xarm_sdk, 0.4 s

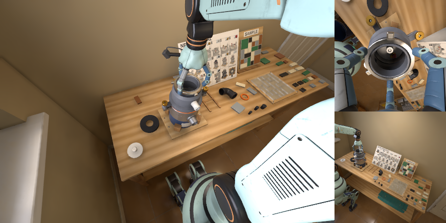R 352 -58 276, 0 1 -100, 49 -87 0, 107, tips 0 -63 147, 52 30 147, -53 30 147. Base. Camera 42 180 637, 50 -23 -83, -42 -91 0
arm.set_servo_cartesian([352.3, -58.4, 276.0, -179.7, -0.3, 29.4])
arm.set_gripper_position(637)
arm.move_thumb(0.0, -62.6, 146.8)
arm.move_index(52.5, 30.2, 146.7)
arm.move_middle(-52.8, 30.0, 146.5)
base.move(0.0, 0.0, 0.0)

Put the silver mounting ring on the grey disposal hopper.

arm.set_servo_cartesian([352.5, -58.4, 266.1, -179.7, -0.3, 29.4])
arm.set_gripper_position(549)
arm.move_thumb(0.0, -43.7, 146.5)
arm.move_index(27.8, 16.5, 144.7)
arm.move_middle(-27.4, 16.0, 145.0)
base.move(0.1, 0.0, 0.0)
